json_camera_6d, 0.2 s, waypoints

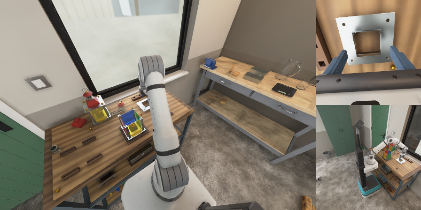R -106 -52 930, 0 72 70, 60 56 -58, 88. Base. Camera 707, 0 -71 -70
{"arm": {"position": [-0.106, -0.052, 0.930], "rotation": [0.804, -0.417, 0.425, 0.595, 0.559, -0.577], "gripper": 0.088}, "base": [0.000, 0.000, 0.000]}

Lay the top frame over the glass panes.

{"arm": {"position": [-0.107, -0.042, 0.945], "rotation": [0.803, -0.420, 0.423, 0.596, 0.563, -0.573], "gripper": 0.088}, "base": [0.000, 0.000, -0.001]}
